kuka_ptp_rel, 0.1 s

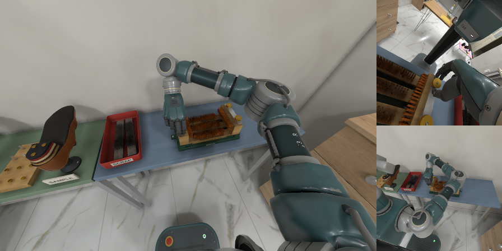R joints 90 19 -83 79 122 -114 -113, 463 -15 920, 0 0 -100, -100 -4 0, 32, tips 15 23 125, 23 71 126, 6 70 125, -10 40 67, -22 39 60. Torso joints 581. Base. Camera 132 -11 1300, 66 -7 -75, -11 -99 0

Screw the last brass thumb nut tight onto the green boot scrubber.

PTP_REL {A1 0.02, A2 0.29, A3 0.06, A4 0.39, A5 -0.23, A6 0.39, A7 0.26}
GRIP(27.5)
SET_thumb({thumb_x 0.0, thumb_y 4.1, thumb_z 0.0})
SET_index({index_x 0.0, index_y -4.2, index_z 0.0})
SET_middle({middle_x 0.0, middle_y -2.7, middle_z 0.5})
